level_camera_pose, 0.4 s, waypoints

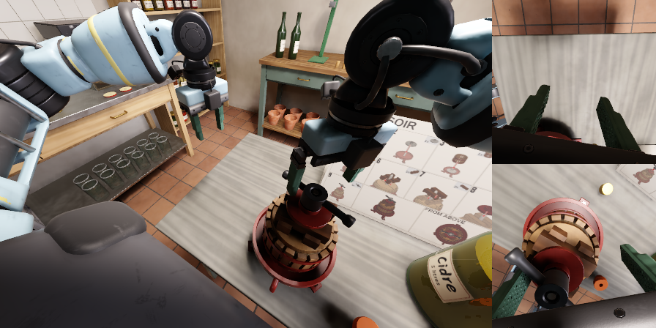R 141 237 191, 1 100 -1, 97 0 26, 110. L -99 255 387, 0 100 0, 70 0 71, 59. Base. Head 30 45. Camera 485, 0 71 71, 100 0 0
R535559298501600499597500526110 L475564347500600500570500571059 B500500500 E500500

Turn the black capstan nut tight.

R552560298500600500597500525110
